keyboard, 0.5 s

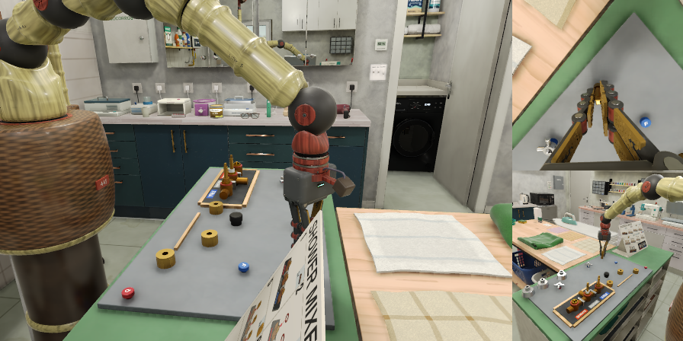R 95 370 563, 1 100 -1, -80 0 -60, 9. Base. Camera 1307, -1 33 94, 100 2 0

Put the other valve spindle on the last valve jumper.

> a10 r36 w30 e3 x3
